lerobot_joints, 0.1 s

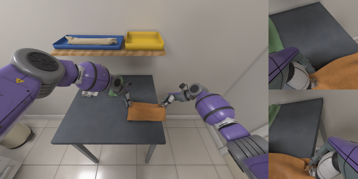R joints 59 29 -25 63 70 -69 22, 563 -181 24, -33 67 -67, 90 0 -44, 0, tips 15 47 122, 22 56 126, 4 54 124, -13 51 122. L joints 114 12 -136 62 127 -29 39, 570 21 27, -43 -35 -83, -90 7 44, 0, tips 15 -45 122, 20 -56 125, 4 -54 124, -12 -50 122. Torso joints 435. Base. Head 0 45. Camera 166 0 561, 71 0 -70, 0 -100 0
{"right_j1.pos": 59.5, "right_j2.pos": 29.5, "right_j3.pos": -25.3, "right_j4.pos": 63.0, "right_j5.pos": 69.7, "right_j6.pos": -68.8, "right_j7.pos": 22.2, "right_grip.pos": 0, "right_thumb_x.pos": 14.6, "right_thumb_y.pos": 46.7, "right_thumb_z.pos": 121.6, "right_index_x.pos": 21.6, "right_index_y.pos": 56.3, "right_index_z.pos": 125.5, "right_middle_x.pos": 4.0, "right_middle_y.pos": 54.2, "right_middle_z.pos": 124.2, "right_ring_x.pos": -12.6, "right_ring_y.pos": 50.9, "right_ring_z.pos": 121.8, "left_j1.pos": 113.9, "left_j2.pos": 12.1, "left_j3.pos": -136.1, "left_j4.pos": 62.2, "left_j5.pos": 127.4, "left_j6.pos": -28.8, "left_j7.pos": 38.7, "left_grip.pos": 0, "left_thumb_x.pos": 14.6, "left_thumb_y.pos": -45.1, "left_thumb_z.pos": 122.2, "left_index_x.pos": 20.2, "left_index_y.pos": -56.2, "left_index_z.pos": 125.3, "left_middle_x.pos": 4.1, "left_middle_y.pos": -53.9, "left_middle_z.pos": 124.2, "left_ring_x.pos": -12.3, "left_ring_y.pos": -50.2, "left_ring_z.pos": 121.6, "t1.pos": 435.4, "forward.pos": 0.0, "left.pos": 0.0, "turn_left.pos": 0.0, "pan.pos": 0.0, "tilt.pos": 44.7}

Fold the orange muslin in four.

{"right_j1.pos": 59.5, "right_j2.pos": 29.5, "right_j3.pos": -25.3, "right_j4.pos": 63.1, "right_j5.pos": 69.7, "right_j6.pos": -68.8, "right_j7.pos": 22.2, "right_grip.pos": 0, "right_thumb_x.pos": 17.0, "right_thumb_y.pos": 59.7, "right_thumb_z.pos": 115.3, "right_index_x.pos": 20.4, "right_index_y.pos": 43.6, "right_index_z.pos": 120.1, "right_middle_x.pos": 4.6, "right_middle_y.pos": 50.7, "right_middle_z.pos": 122.5, "right_ring_x.pos": -12.6, "right_ring_y.pos": 50.7, "right_ring_z.pos": 121.8, "left_j1.pos": 113.7, "left_j2.pos": 12.3, "left_j3.pos": -135.8, "left_j4.pos": 61.9, "left_j5.pos": 127.6, "left_j6.pos": -29.2, "left_j7.pos": 38.4, "left_grip.pos": 0, "left_thumb_x.pos": 17.7, "left_thumb_y.pos": -60.7, "left_thumb_z.pos": 115.2, "left_index_x.pos": 19.7, "left_index_y.pos": -43.2, "left_index_z.pos": 120.0, "left_middle_x.pos": 4.6, "left_middle_y.pos": -49.8, "left_middle_z.pos": 122.1, "left_ring_x.pos": -12.3, "left_ring_y.pos": -50.1, "left_ring_z.pos": 121.6, "t1.pos": 435.4, "forward.pos": 0.2, "left.pos": 0.0, "turn_left.pos": 0.0, "pan.pos": 0.0, "tilt.pos": 44.7}
